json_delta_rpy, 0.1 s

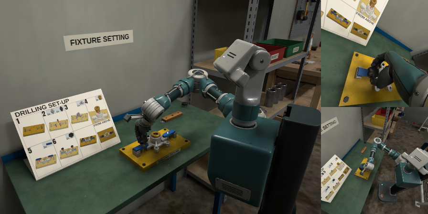R 494 -65 96, 0 2 -100, 83 -56 -1, 34, tips 8 22 123, 24 70 125, 7 74 125, -10 43 56, -22 42 51. Base. Camera -58 656 678, 48 -77 -42, -85 -53 0

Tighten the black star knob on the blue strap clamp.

{"arm": {"position": {"x": 0.4, "y": 0.1, "z": -0.2}, "rotation": {"roll": -0.1, "pitch": -0.1, "yaw": -4.9}, "grip": 0.20, "thumb": {"thumb_x": 1.1, "thumb_y": 0.1, "thumb_z": -0.1}}}
